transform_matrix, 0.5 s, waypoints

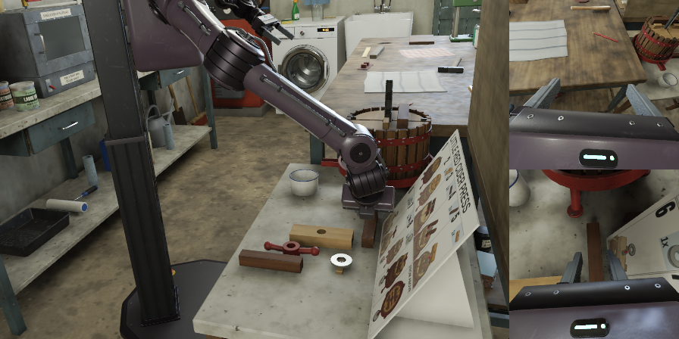R 457 -445 69, 33 58 -74, 87 -50 0, 38. L 482 370 378, 63 -53 -57, -64 -77 0, 110. Base. Camera 26 -1342 624, 16 90 -40, 98 -21 -7
right matrix: 0.368 0.868 0.334 0.457 0.645 -0.497 0.581 -0.445 0.670 0.002 -0.742 0.069; gripper: 0.038
left matrix: 0.439 -0.644 0.627 0.482 -0.371 -0.765 -0.526 0.370 0.818 -0.002 -0.575 0.378; gripper: 0.110
base: 0.000 0.000 0.000

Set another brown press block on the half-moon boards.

right matrix: 0.373 0.864 0.337 0.464 0.641 -0.503 0.580 -0.432 0.671 -0.001 -0.742 0.032; gripper: 0.015
left matrix: 0.439 -0.644 0.627 0.483 -0.371 -0.765 -0.526 0.370 0.819 -0.001 -0.575 0.378
